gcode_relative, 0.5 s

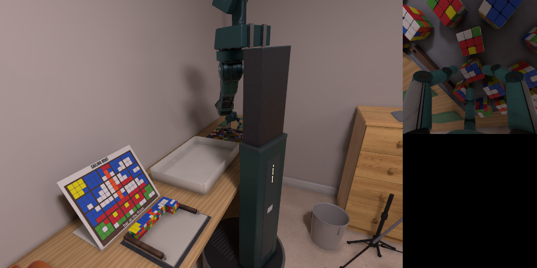R 410 -405 846, 0 -17 -99, 70 71 -13, 55, tips 0 -36 152, 31 18 152, -31 18 153. Base. Camera -584 768 1443, 71 -60 -38, -66 -75 -7

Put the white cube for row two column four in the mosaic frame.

G91 G1 X0.8 Y-0.1 Z-21.7 A0.0 B0.0 C0.0 S44.9
M100 (thumb) 0.0 4.4 0.0
M100 (index) -3.6 -1.9 0.1
M100 (middle) 4.7 -2.7 0.1
